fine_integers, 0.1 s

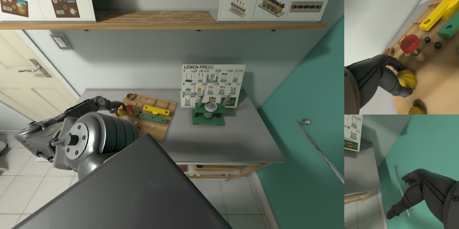R 520 -228 406, 0 0 -100, 100 0 0, 81, tips 13 -10 103, 18 89 104, 3 90 105, -11 90 102, -24 88 86. L 177 682 31, 0 0 -100, -90 -43 0, 52, tips 13 -7 105, 20 -71 105, 6 -71 105, -8 -34 55, -18 -33 50. Base. Head 48 52. Camera 102 57 661, 41 46 -79, 74 -67 0
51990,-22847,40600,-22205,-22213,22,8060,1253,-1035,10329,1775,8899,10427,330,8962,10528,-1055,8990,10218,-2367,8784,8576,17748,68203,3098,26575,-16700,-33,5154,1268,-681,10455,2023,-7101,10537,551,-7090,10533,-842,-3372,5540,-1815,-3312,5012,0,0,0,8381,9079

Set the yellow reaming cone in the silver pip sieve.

51977,-22873,40602,-22204,-22212,30,8060,1252,-1034,10329,1776,8898,10428,330,8961,10529,-1056,8989,10218,-2368,8783,8577,17744,68185,2844,26584,-16699,-50,4734,1268,-1239,10455,1973,-6894,10537,551,-6883,10533,-842,-3372,5443,-1787,-3271,4988,-1,3,-4,8374,9078
